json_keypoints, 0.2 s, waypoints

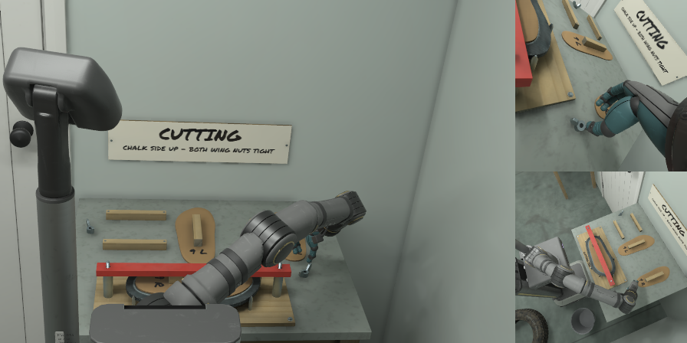R 498 -346 60, 0 1 -100, 85 53 1, 32, tips 13 17 104, 18 62 105, 4 62 105. Base. Camera -971 22 1095, 87 -14 -48, -11 -99 9
{"arm": {"points": [498.0, -347.2, 180.0, 476.2, -360.3, 59.8, 520.6, -332.3, 60.2], "thumb": [12.5, 16.8, 104.1], "index": [17.5, 62.0, 105.0], "middle": [3.6, 61.9, 105.0]}, "base": [0.0, 0.0, 0.000]}

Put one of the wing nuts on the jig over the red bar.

{"arm": {"points": [491.4, -354.9, 162.6, 469.4, -368.4, 42.5, 514.2, -340.3, 42.8], "thumb": [12.6, 16.5, 104.1], "index": [17.5, 62.1, 105.0], "middle": [3.6, 62.0, 105.0]}, "base": [0.1, -0.2, 0.000]}
